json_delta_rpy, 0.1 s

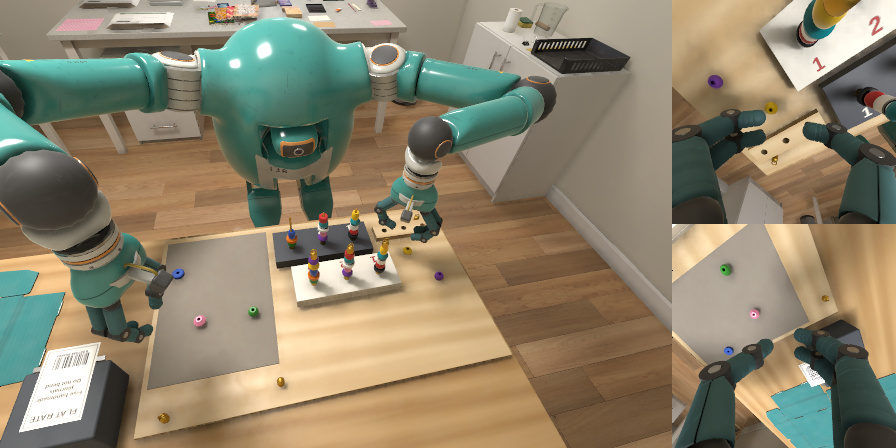R 560 -282 173, 0 0 -100, 89 -46 0, 22, tips 0 -21 146, 12 19 147, -12 19 147. L 421 189 84, 0 1 -100, -62 -79 -1, 36, tips 0 27 129, 12 -26 130, -12 -26 131. Base. Camera 840 -95 622, -65 20 -74, 24 97 5

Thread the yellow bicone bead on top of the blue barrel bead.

{"left": {"position": {"x": 1.1, "y": 6.3, "z": -11.4}}}
